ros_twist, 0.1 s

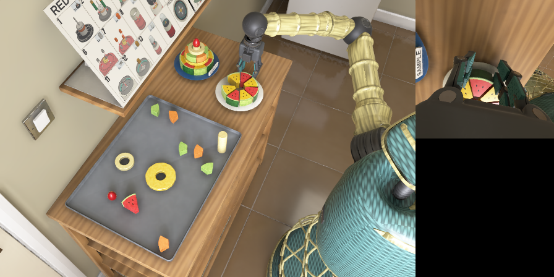R 548 -500 904, -1 -1 -100, -97 24 0, 49. Camera 481 570 2036, 11 -53 -84, -97 -22 1

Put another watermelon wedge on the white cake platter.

twist: {linear: {x: 0.000, y: 0.000, z: 0.000}, angular: {x: -0.02, y: 0.09, z: 0.00}}
gripper: {position: 0.072}
